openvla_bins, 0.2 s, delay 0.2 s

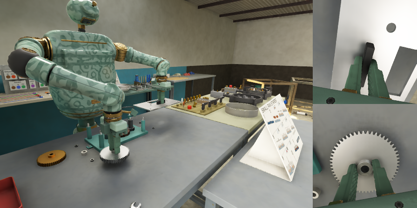R -160 172 660, -2 96 26, 72 20 -67, 25. L 28 -16 1035, -1 97 26, -72 -19 67, 11. Base. Camera 399, 1 -96 -26

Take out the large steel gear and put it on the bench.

128 133 129 128 128 128 1 128 128 128 128 128 128 1 128 128 128
